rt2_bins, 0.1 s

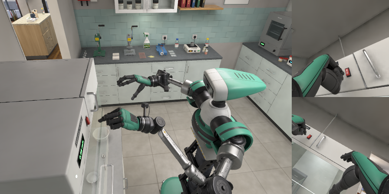R 509 -48 1537, 81 25 -53, 53 7 84, 96, tips 15 -12 123, 21 106 124, 4 106 125, -12 107 121, -28 104 102. L 614 233 1602, 98 0 -21, -20 -25 -95, 0, tips 22 -44 81, 17 -47 124, 6 -43 74, -10 -40 66, -22 -39 60. Camera 525 748 2081, -12 -80 -59, -99 13 2

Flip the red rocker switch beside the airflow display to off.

0 128 128 128 128 128 128 0 128 128 128 128 128 128 128 128 128 128 128 128 128 128 128 135 128 127 128 128 128 255 128 128 128 128 128 128 128 128 128 128 128 128 128 128 128
